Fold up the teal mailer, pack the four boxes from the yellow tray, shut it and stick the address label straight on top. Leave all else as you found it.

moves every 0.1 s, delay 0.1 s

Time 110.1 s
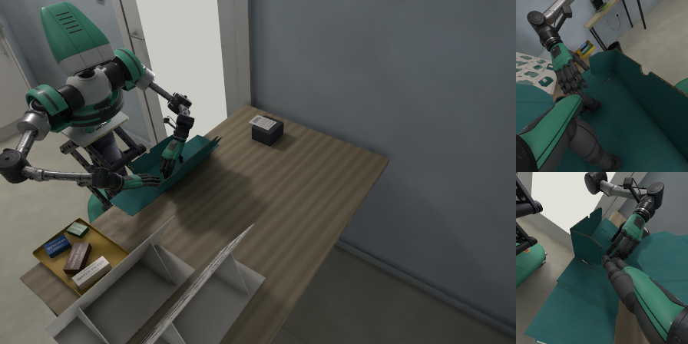C543 R367764506502600503564497577029t554604575i527643597m505653602r483645598l460623585e272717495 L398770548499600497558503581096t516509623i521394624m504394625r488393622l472396602e396751643

R487467495501503499500m499501500
R473479491503508497500
R461492487505513496500 Lm498499501
R454502486507515495500
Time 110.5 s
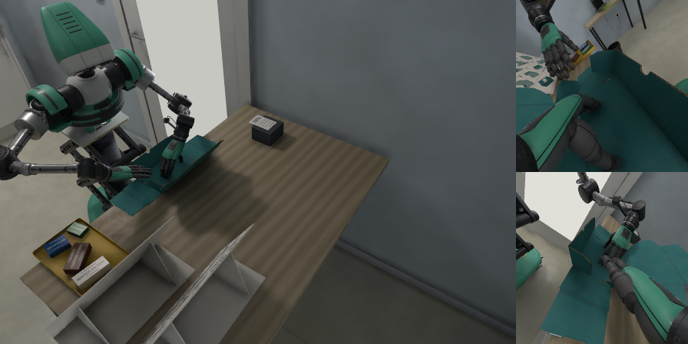C543 R358757504507600505571492570029t555604574i527643597m504654602r483645597l460623585e258713496 L398770548499600497558503581096t516509623i521394624m504393625r488393622l472396602e396751643

R454506486507516494500m500499500
R454508487506516493500
R456508487505516493500m500500499
R457508487505516493500e453482531
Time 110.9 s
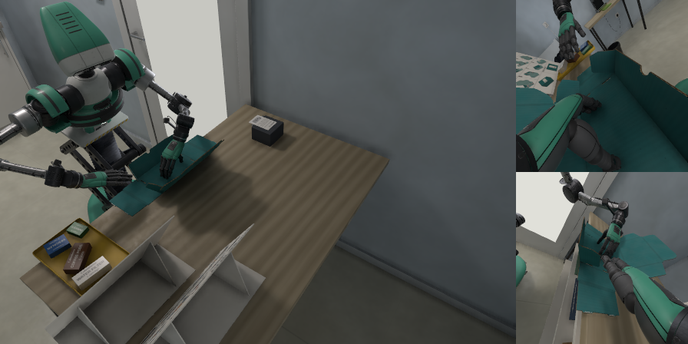C543 R339759499519598510584479551029t555604574i527643597m504653602r483645597l460623585e234706506 L398770548499600497558503581096t515509623i521394624m504394625r488393622l472396602e396751643

R465506490504513494500e464486528
R482503494502507497500
R495503498
hold
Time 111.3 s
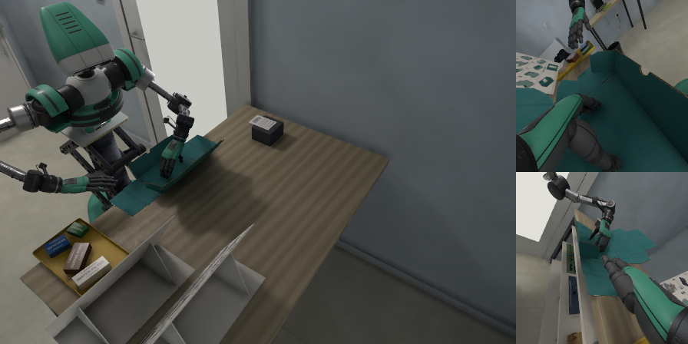C543 R330760497525596511588473540029t555604574i527643597m504653602r483645597l460623585e225702514 L398770548499600497558503581096t516509623i521394624m504394625r488393622l472396602e396751643

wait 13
Lm499499500
hold
hold
hold
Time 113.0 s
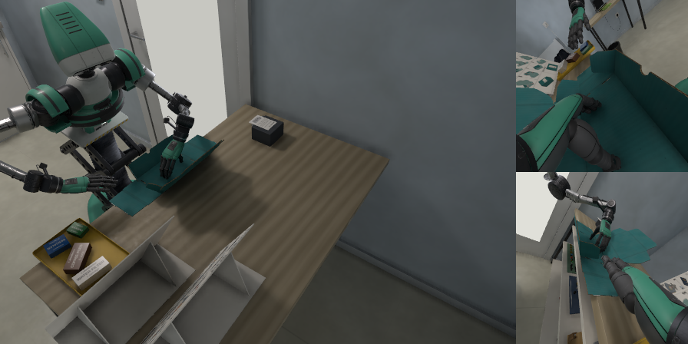C543 R330760497525596511588473540029t555604574i527643597m504653602r483645597l460623585e225702514 L398770548499600498558502581096t516509623i521394624m504393625r488393622l472396602e396751643

hold
Lm499499501
hold
R499503499500501499500
R489518501501505497500
R476536504502511495500
R468547505503514494500 Lm498499501
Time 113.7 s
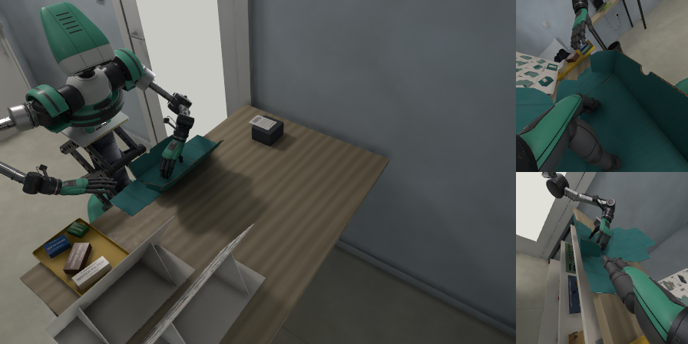C543 R326767498529595510589469533029t555604574i527643597m504653602r483645597l460623585e221701517 L398770548499600498558502581096t516509623i521394624m504393625r488393622l472396602e396751643

R466549505503514494500e476513526
R465547505502510494500e477525527
R467545506501505494500e483528523
R481541508501502496500 Lm499499501
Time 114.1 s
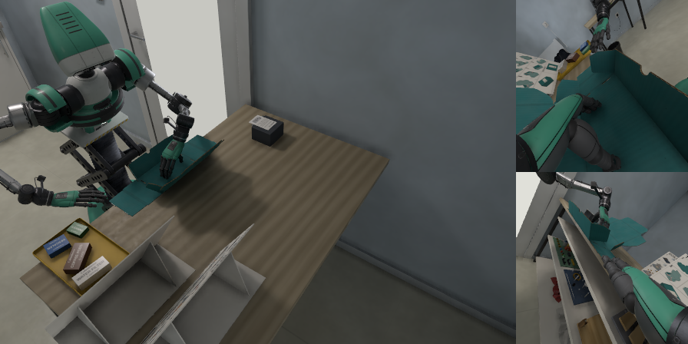C543 R312786500539592508590460519029t555604574i527643597m504653602r483645597l460623585e213708528 L398770548499600497558503581096t515509623i521394624m504394625r488393622l472396602e396751643

R500536509501500498500
R515523506
R522511503
R525503500500500500500
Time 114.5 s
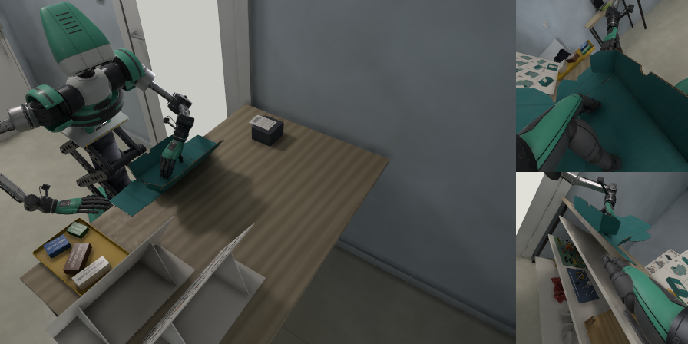C543 R317796503541591508589458518029t555604574i527643597m504653602r483645597l460623585e216714524 L398770548499600497558503581096t516509623i521394624m504394625r488393622l472396602e396751643

R524499499
R519488496500498500500
R513477493500495501500 Lm498499501
R512472490500493501500
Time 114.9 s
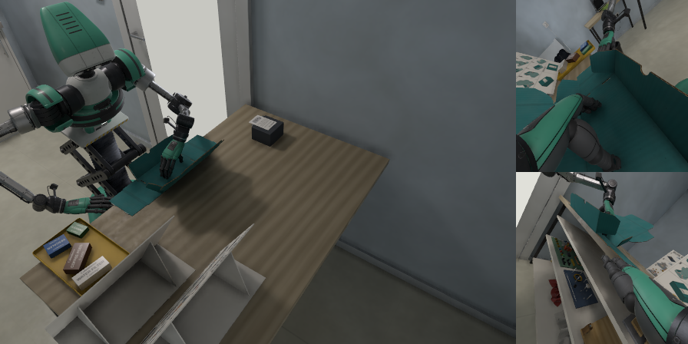C543 R323792502540591510588458521029t555604574i527643597m504653602r484644598l462622587e220713519 L398770548499600497558503581096t516509623i521394624m504394625r488393622l472396602e396751643

R517472486500493500500m500499501l499501499
R521475485500492501500r498501499l499500499
R522477486500492501500
R523477488500492501500m500501499
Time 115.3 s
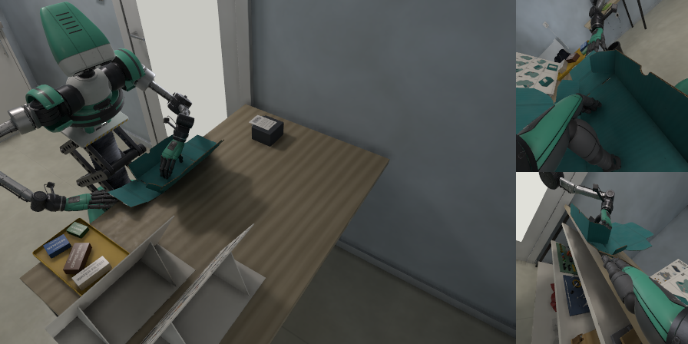C543 R331780496538591514585459532028t555604574i527642597m504652603r482645597l460621588e225711513 L398770548499600497558503581096t516509623i521394624m504394625r488393622l472396602e396751643

R522477491500492501500l500499501
R519475496500491501500r501500500l500502497
R516475502500490501500i500502499
R515475506500489501500m500500501
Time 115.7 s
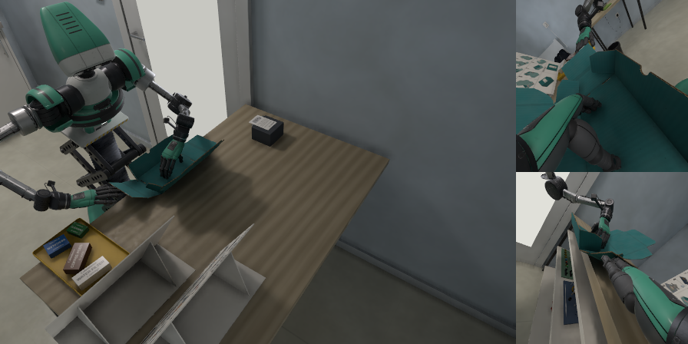C543 R338771495535592518582460542029t555604574i526643598m504653602r482645597l461620589e232710508 L398770548499600497558503581096t516509623i521394624m504394625r488393622l472396602e396751643

R516477509500489501500m500501500
R518480511500489500500i500499501
R520484513499489500500i500500499m500499500
R522487515499489501500i500500499m501498502
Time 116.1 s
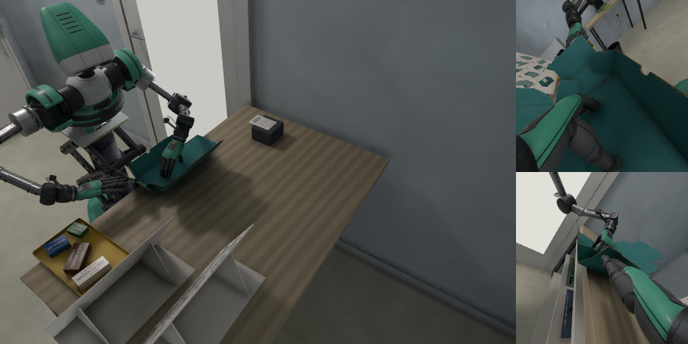C543 R345763500531592523574461555028t555604574i526643598m504652604r483645597l461620588e239709503 L398770548499600497558503581096t516509623i521394624m504394625r488393622l472396602e396751643

R523490516500489501500m501499500 Lm499498500
R523494517500489501500m501503496
R523497518499490501500 Lt499499500
R520500518499493500500m501503496
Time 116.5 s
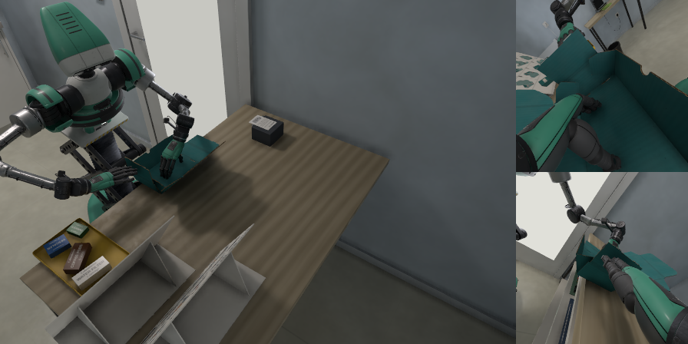C543 R355759508526593527565463567029t555604574i526643597m504653602r483645597l461620588e249708498 L398770548499600497558502581096t516509623i521394624m504393625r488393622l472396602e396751643

R517503519m501502498e515496495
R514506519m501502498 Lm499499501
R514507519m502502498
R514510519m501501499
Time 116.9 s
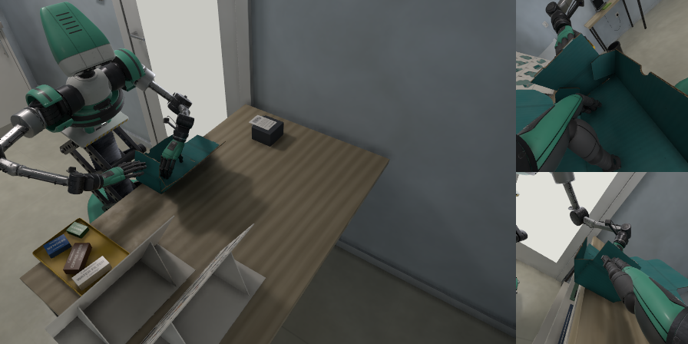C543 R361762515526593527564463567030t555604574i526643597m504655600r483645597l461621588e255708497 L398770548499600497558503581096t516509623i521394624m504394625r488393622l472396602e396751643

R513510518
R509507511
R504504505m501500501
hold
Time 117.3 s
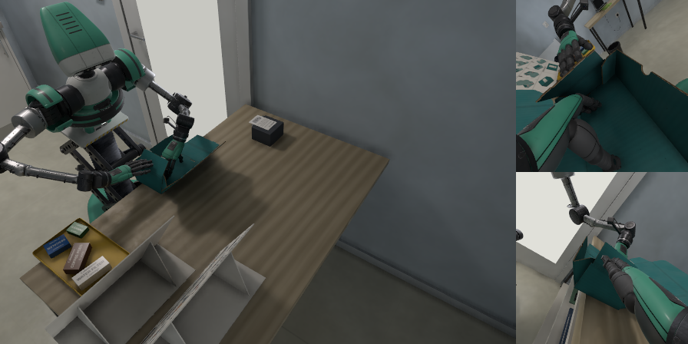C543 R363764519526593527564462567030t555604574i526643597m504655601r483645597l461621588e258708496 L398770548499600497558503581096t516509623i521394624m504394625r488393622l472396602e396751643

hold
Rm501500500
hold
hold
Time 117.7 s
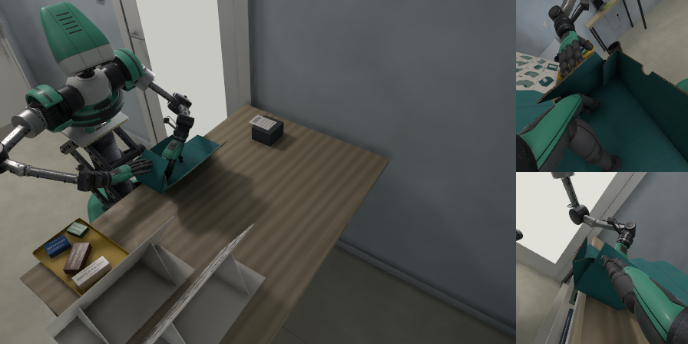C543 R363764519526592527564462567030t555604574i526643597m504655601r483645597l461621588e258708496 L398770548499600497558503581096t516509623i521394624m504394625r488393622l472396602e396751643

R492494486m501500500
R482488472
R476488463m501499500 Lm498499501
R475494463m500498501
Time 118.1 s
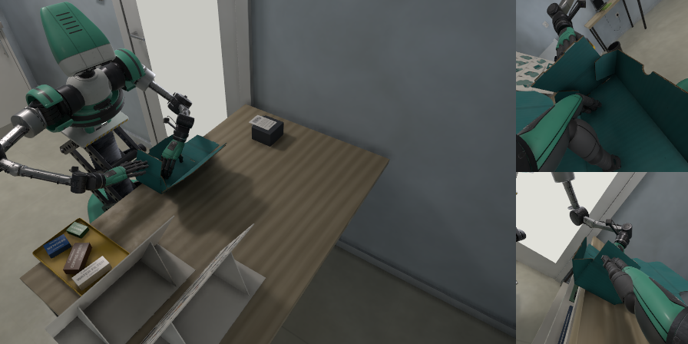C543 R356760509527592527563462567029t555604574i526643597m505653602r483645597l461621588e253708497 L398770548499600497558503581096t515509623i521394624m504393625r488393622l472396602e396751643

R476501463m500499500
R476507463m500501497
R477514464m500503495
R477516465500500501500 L500505500
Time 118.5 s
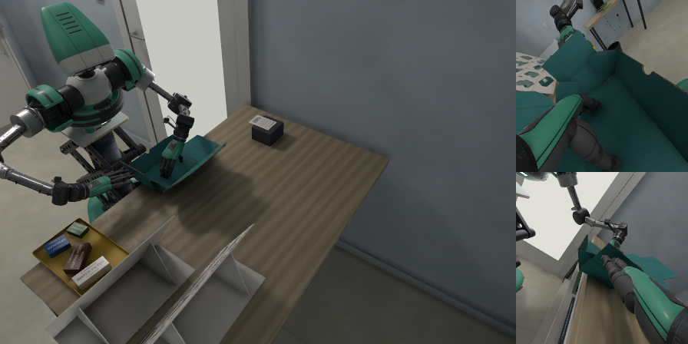C543 R347762497526593527563462567028t555604574i526643597m505651605r483645597l461621588e249709499 L398770548499600497558503581096t515508623i521394624m504393625r488393622l472396602e396751643

R473507465m500503496 L500494500
R471491466 L500481500t499501501
R480474477497499503500 L499468499t500503501m500501500
R493462492494498506500 L499464502t500504500m501501499
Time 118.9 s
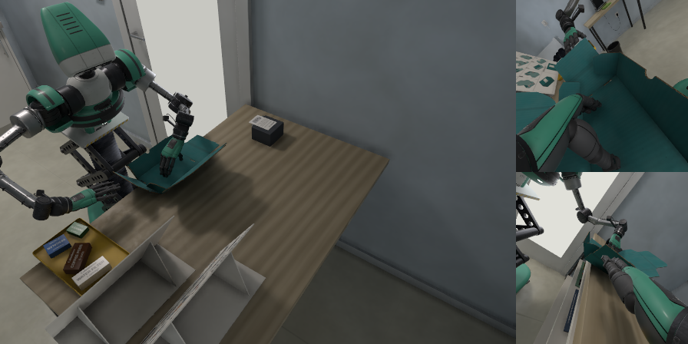C543 R337760484525593526564464568028t555604574i526643597m505651605r483645597l461621588e246709500 L398764548500600499558501581096t515510623i521394624m502393626r488393622l472396602e397748641

R509457510491498508500l500499501e502488498 L502463509
R520458521491498509500l500502497 L506464517
R526458526491497508500 L510466529m501500500
R524463525492498508500 L512472539
